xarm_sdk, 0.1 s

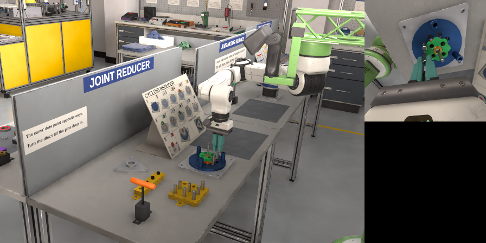R 622 78 933, 0 0 -100, 98 -20 0, 10. Base. Camera 364 1418 1570, 27 -89 -36, -95 -31 4
arm.set_servo_cartesian([621.6, 77.8, 932.7, -179.9, 0.2, 78.3])
arm.set_gripper_position(94)
base.move(0.0, 0.0, 0.0)

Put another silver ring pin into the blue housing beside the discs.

arm.set_servo_cartesian([622.0, 77.8, 921.4, -180.1, 0.2, 78.2])
arm.set_gripper_position(0)
base.move(0.1, 0.0, 0.0)
